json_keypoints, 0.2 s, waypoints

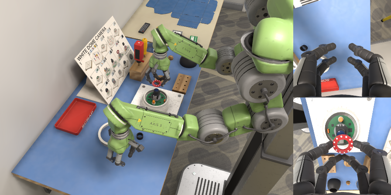R 432 -117 171, 0 0 -100, 100 -1 0, 40, tips 18 -26 146, 18 31 147, -18 5 147, -18 -6 147. L 435 326 169, 0 0 -100, 26 97 0, 27, tips 19 22 147, 18 -22 146, -18 -21 146, -18 22 147. Base. Camera 195 798 1042, 21 -66 -72, -95 -32 2
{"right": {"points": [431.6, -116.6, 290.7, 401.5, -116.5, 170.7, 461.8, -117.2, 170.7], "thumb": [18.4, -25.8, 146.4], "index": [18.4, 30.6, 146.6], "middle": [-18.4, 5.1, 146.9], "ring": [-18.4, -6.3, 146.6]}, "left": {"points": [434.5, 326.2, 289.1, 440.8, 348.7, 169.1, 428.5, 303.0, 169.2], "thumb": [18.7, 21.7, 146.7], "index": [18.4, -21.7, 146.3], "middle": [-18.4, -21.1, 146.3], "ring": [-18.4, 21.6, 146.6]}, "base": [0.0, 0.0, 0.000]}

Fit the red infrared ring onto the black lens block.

{"right": {"points": [430.4, -103.2, 280.1, 407.5, -103.0, 160.2, 453.0, -103.9, 160.1], "thumb": [18.4, -19.9, 144.5], "index": [18.4, 19.6, 144.6], "middle": [-18.4, -6.1, 141.9], "ring": [-18.4, 5.0, 141.7]}, "left": {"points": [434.6, 326.2, 289.0, 440.8, 348.9, 169.0, 428.5, 303.0, 169.1], "thumb": [18.7, 22.5, 146.4], "index": [18.4, -21.6, 146.3], "middle": [-18.4, -20.7, 146.4], "ring": [-18.4, 21.4, 146.6]}, "base": [0.1, -0.2, 0.000]}
